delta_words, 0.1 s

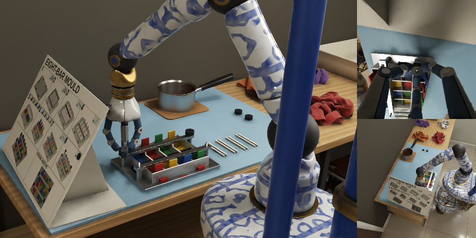R -122 624 1180, 0 100 1, -17 -1 99, 24, tips 0 -19 147, 18 10 147, -18 10 147. Base. Camera 701, 2 41 91, 100 -4 0

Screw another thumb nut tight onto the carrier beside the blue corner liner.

R right 0 cw 8 close 18t500514492i479488488m523487487 B500500500
